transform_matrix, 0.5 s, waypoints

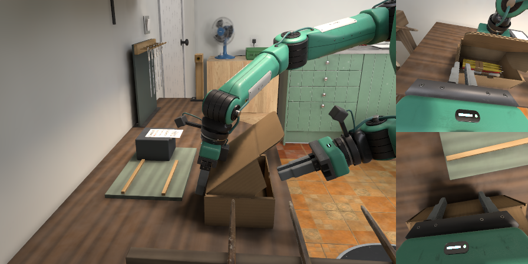R 778 40 48, 23 -7 -97, -27 -96 1, 80. L 620 189 132, 89 -23 -40, -26 -96 -4, 14. Base. Camera 899 810 464, -14 -93 -34, -99 15 -2
right matrix: 0.935 -0.273 0.227 0.778 -0.264 -0.962 -0.072 0.040 0.238 0.008 -0.971 0.048; gripper: 0.080
left matrix: 0.377 -0.263 0.888 0.620 -0.136 -0.964 -0.228 0.189 0.916 -0.035 -0.399 0.132; gripper: 0.014
base: 0.000 0.000 0.000

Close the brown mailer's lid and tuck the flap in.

right matrix: 0.933 -0.274 0.232 0.778 -0.263 -0.962 -0.074 0.040 0.244 0.008 -0.970 0.048
left matrix: 0.280 -0.410 0.868 0.581 -0.467 -0.848 -0.251 0.176 0.839 -0.335 -0.429 0.169; gripper: 0.040
